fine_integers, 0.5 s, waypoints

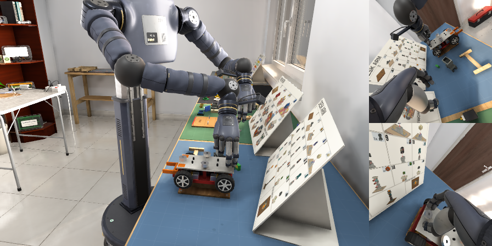R 598 -102 855, 0 0 -100, 62 -79 0, 36, tips 14 22 124, 24 73 125, 6 74 125, -10 40 60, -22 41 54. L 449 169 895, 0 0 -100, -67 74 0, 37, tips 14 -20 125, 23 -73 125, 7 -73 125, -10 -40 66, -21 -39 59. Base. Camera 995 -687 1216, -68 66 -33, 70 72 0
59757,-10204,85550,29672,10245,-41,3632,1429,2185,12427,2386,7269,12507,603,7365,12507,-989,4027,6048,-2204,4090,5438,44912,16874,89525,-11212,29324,-11,3726,1445,-2035,12450,2338,-7259,12533,658,-7263,12512,-961,-4013,6559,-2138,-3889,5949,0,0,0

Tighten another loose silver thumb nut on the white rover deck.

59684,-10387,85563,20726,23596,-34,3688,1493,2101,12445,2387,7304,12524,599,7330,12517,-985,4034,6454,-2138,3906,5982,44925,16887,89517,-11213,29320,0,3747,1454,-2025,12452,2335,-7254,12535,660,-7268,12509,-963,-4016,6573,-2118,-3889,5951,-14,-3,-3
